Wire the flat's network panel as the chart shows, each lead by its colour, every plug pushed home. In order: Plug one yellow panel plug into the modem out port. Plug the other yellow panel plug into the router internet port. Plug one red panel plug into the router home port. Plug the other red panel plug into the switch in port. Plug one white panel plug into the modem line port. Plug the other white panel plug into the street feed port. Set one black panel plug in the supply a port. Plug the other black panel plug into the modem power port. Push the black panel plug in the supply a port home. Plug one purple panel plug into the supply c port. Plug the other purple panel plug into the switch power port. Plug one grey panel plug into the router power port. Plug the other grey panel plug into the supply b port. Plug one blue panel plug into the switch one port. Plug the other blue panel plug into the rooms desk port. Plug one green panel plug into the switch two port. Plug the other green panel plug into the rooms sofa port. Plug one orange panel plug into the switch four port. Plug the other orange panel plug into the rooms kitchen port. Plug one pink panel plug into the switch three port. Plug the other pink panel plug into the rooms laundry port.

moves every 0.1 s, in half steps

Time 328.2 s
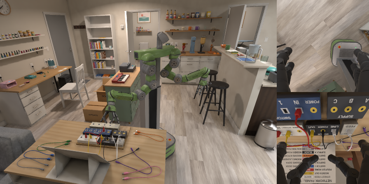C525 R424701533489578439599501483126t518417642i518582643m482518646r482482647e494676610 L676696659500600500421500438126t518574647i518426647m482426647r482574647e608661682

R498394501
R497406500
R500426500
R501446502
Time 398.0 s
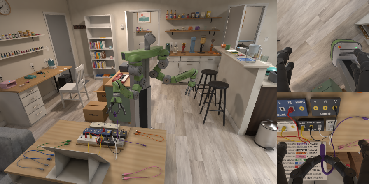C525 R439681534492587452599500484126t518417642i518582643m482508644r482491643e476677614 L642698662500600500421500439126t518574647i518426647m482426647r482574647e575663684

B469499500
B481500501
hold
hold
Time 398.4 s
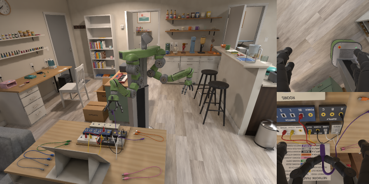C525 R433681542492587452599500484126t518417642i518582643m482508644r482491643e470677621 L636698669500600500421500439126t518574647i518426647m482426647r482574647e569663691

hold
hold
hold
hold
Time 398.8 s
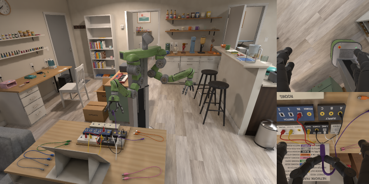C525 R434682540491587452599501484126t518417642i518582643m482508644r482491644e470677620 L638699667500600500421500439126t518574647i518426647m482426647r482574647e569663691

hold
hold
hold
R502502499
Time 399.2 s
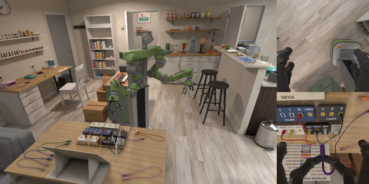C525 R434682541492587452599501484126t518417642i518582643m482508644r482491643e470677620 L637698668500600500421500439126t518574647i518426647m482426647r482574647e569663691

R500516500
R500534503
R498556504
R497574502
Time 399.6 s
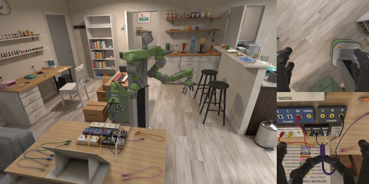C525 R434688541492587452599501484126t518417642i518582643m482508644r482491644e472680622 L637698668500600500421500439126t518574647i518426647m482426647r482574647e569663691

R497594502
R497606502497500500500
R498606501
R500596503
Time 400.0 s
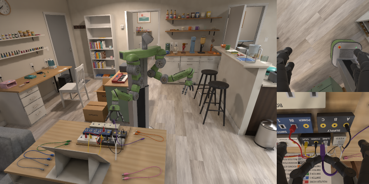C525 R434709540492587451599500484126t518417642i518582643m482508644r482491644e476688629 L637698668500600500421500439126t518574647i518426647m482426647r482574647e569663691

R500580503
R500566503
R500548503
R500534503
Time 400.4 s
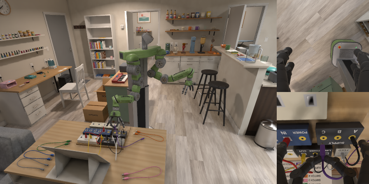C525 R434723541492587451599500484126t518417642i518582643m482508644r482491644e478691633 L637698668500600500421500439126t518574647i518426647m482426647r482574647e569663691

R500516500
hold
hold
R500498503
R500500503
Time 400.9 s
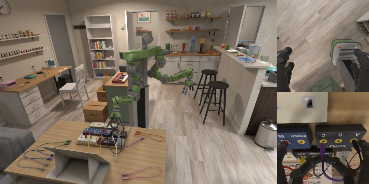C525 R434725541492587451599500484126t518417642i518582643m482508644r482491644e479691634 L637698668500600500421500439126t518574647i518426647m482426647r482574647e569663691

R500502500497500500500
R502506499494500499500
R502506499
R501508502
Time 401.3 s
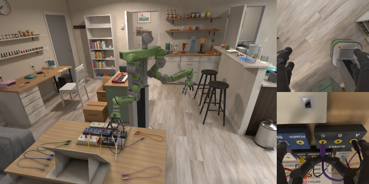C525 R434726540492586449599499484126t518417642i518582643m482508644r482491644e479692635 L637698668500600500421500439126t518574647i518426647m482426647r482574647e569663691

R500508500
R501508502
hold
hold
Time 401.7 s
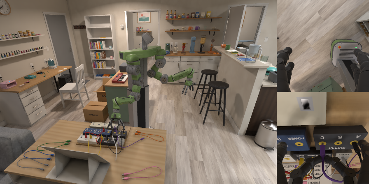C525 R434728540492586449599499484126t518417642i518582643m482508644r482491643e480692635 L637698668500600500421500439126t518574647i518426647m482426647r482574647e569663691

R498500501
hold
hold
hold
hold
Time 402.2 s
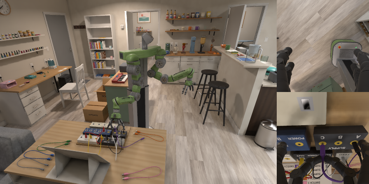C525 R434728540492586449599499484126t518417642i518582643m482508644r482491643e480692635 L637698668500600500421500439126t518574647i518426647m482426647r482574647e569663691

hold
R500502500
hold
hold
hold
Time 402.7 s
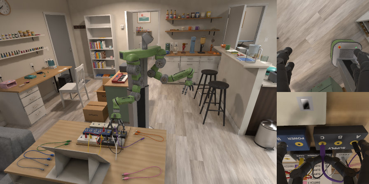C525 R434728540492586449599499484126t518417642i518582643m482508643r482491643e480692635 L637698668500600500421500439126t518574647i518426647m482426647r482574647e569663691

R498506501
R498510501
R500512503
R500516503
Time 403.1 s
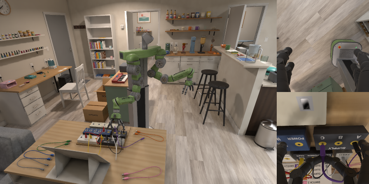C525 R434728540492585448599500484126t518417642i518582643m482508643r482492643e480692635 L637698668500600500421500439126t518574647i518426647m482426647r482574647e569663691

R500520503
R500522503
R500522503
hold
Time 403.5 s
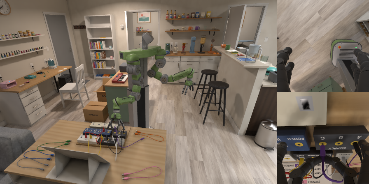C525 R434729540492584447599500484126t518417642i518582643m482508642r482492642e480692636 L637699669500600500421500439126t518574647i518426647m482426647r482574647e569663691

hold
R500520503
R501516504
R501514504
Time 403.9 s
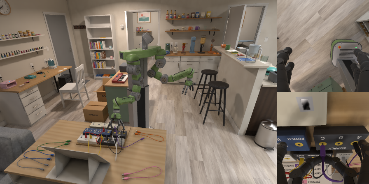C525 R434728540492585447599500484126t518417642i518582643m482508642r482492642e480692636 L637699668500600500421500439126t518574647i518426647m482426647r482574647e569663691

R500512503
R498510501
R498508501
R498506501
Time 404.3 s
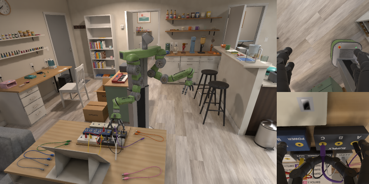C525 R434728540492585448599500484126t518417642i518582643m482508643r482492642e480692635 L637698668500600500421500439126t518574647i518426647m482426647r482574647e569663691

hold
R500506503
hold
hold
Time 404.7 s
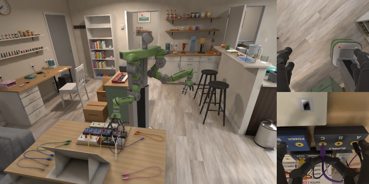C525 R434728540492585448599499484126t518417642i518582643m482508643r482492642e480692635 L637698668500600500421500439126t518574647i518426647m482426647r482574647e569663691

R498506501
hold
R498504501
R498502501
R498500501
